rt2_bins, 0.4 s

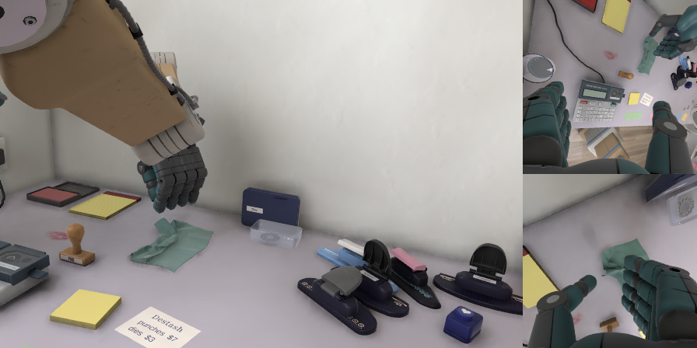R 610 -501 89, -9 -4 -100, -92 -38 10, 49, tips 0 -39 181, 43 36 183, 14 36 183, -14 36 183, -43 36 183. L 598 -119 270, -15 -40 -90, -40 -81 42, 156, tips 0 97 180, 43 -93 183, 14 -93 183, -14 -93 183, -43 -93 183. Camera -293 -282 426, 86 -43 -29, -43 -90 7

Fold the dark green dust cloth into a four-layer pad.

0 128 134 123 123 119 21 175 128 128 128 128 128 128 128 128 128 128 128 128 128 128 128 128 128 128 128 128 128 0 128 128 128 128 128 128 128 128 128 128 128 128 128 128 128
